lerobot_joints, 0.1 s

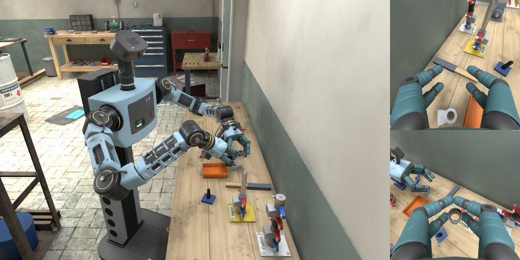R joints 58 42 -39 103 79 -72 81, 570 -101 248, 43 63 -65, 82 -57 -1, 0, tips 19 -9 128, 19 5 126, -19 18 131, -19 -19 131. L joints 36 44 -38 112 58 -56 91, 558 100 129, 56 -56 -61, -71 -71 0, 43, tips 19 29 131, 19 -30 131, -19 -30 131, -19 30 131. Torso joints 651. Base. Camera 796 -925 800, -36 81 -46, 91 41 -1
{"right_j1.pos": 58.2, "right_j2.pos": 42.4, "right_j3.pos": -39.1, "right_j4.pos": 102.9, "right_j5.pos": 79.4, "right_j6.pos": -71.8, "right_j7.pos": 80.7, "right_grip.pos": 0, "right_thumb_x.pos": 18.6, "right_thumb_y.pos": -9.4, "right_thumb_z.pos": 127.9, "right_index_x.pos": 18.6, "right_index_y.pos": 5.0, "right_index_z.pos": 126.4, "right_middle_x.pos": -18.6, "right_middle_y.pos": 18.3, "right_middle_z.pos": 130.8, "right_ring_x.pos": -18.6, "right_ring_y.pos": -18.6, "right_ring_z.pos": 130.8, "left_j1.pos": 35.6, "left_j2.pos": 44.3, "left_j3.pos": -38.4, "left_j4.pos": 112.3, "left_j5.pos": 57.7, "left_j6.pos": -56.2, "left_j7.pos": 90.6, "left_grip.pos": 38, "left_thumb_x.pos": 18.6, "left_thumb_y.pos": 29.3, "left_thumb_z.pos": 130.7, "left_index_x.pos": 18.6, "left_index_y.pos": -29.9, "left_index_z.pos": 131.2, "left_middle_x.pos": -18.6, "left_middle_y.pos": -30.1, "left_middle_z.pos": 131.0, "left_ring_x.pos": -18.6, "left_ring_y.pos": 29.8, "left_ring_z.pos": 130.8, "t1.pos": 651.2, "forward.pos": 0.0, "left.pos": 0.0, "turn_left.pos": 0.0}

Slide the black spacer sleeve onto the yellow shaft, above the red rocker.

{"right_j1.pos": 64.7, "right_j2.pos": 37.8, "right_j3.pos": -40.6, "right_j4.pos": 92.9, "right_j5.pos": 73.0, "right_j6.pos": -72.0, "right_j7.pos": 85.0, "right_grip.pos": 0, "right_thumb_x.pos": 18.6, "right_thumb_y.pos": -8.7, "right_thumb_z.pos": 127.7, "right_index_x.pos": 18.6, "right_index_y.pos": 3.4, "right_index_z.pos": 125.6, "right_middle_x.pos": -18.6, "right_middle_y.pos": 2.3, "right_middle_z.pos": 124.4, "right_ring_x.pos": -18.6, "right_ring_y.pos": -2.6, "right_ring_z.pos": 124.4, "left_j1.pos": 35.6, "left_j2.pos": 44.4, "left_j3.pos": -38.4, "left_j4.pos": 112.3, "left_j5.pos": 57.8, "left_j6.pos": -56.2, "left_j7.pos": 90.6, "left_grip.pos": 39, "left_thumb_x.pos": 18.6, "left_thumb_y.pos": 29.4, "left_thumb_z.pos": 130.8, "left_index_x.pos": 18.6, "left_index_y.pos": -29.5, "left_index_z.pos": 131.2, "left_middle_x.pos": -18.6, "left_middle_y.pos": -31.1, "left_middle_z.pos": 131.0, "left_ring_x.pos": -18.6, "left_ring_y.pos": 29.5, "left_ring_z.pos": 130.8, "t1.pos": 651.2, "forward.pos": 0.0, "left.pos": -0.1, "turn_left.pos": 0.0}
